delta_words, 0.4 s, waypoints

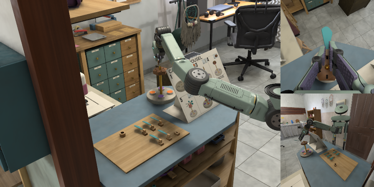R 58 640 1650, -11 79 60, 98 0 18, 7. Base. Camera 883, -3 46 89, 100 7 0

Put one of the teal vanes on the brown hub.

R right 1 down 7 near 5 tipaway 0 close 6 B500500500
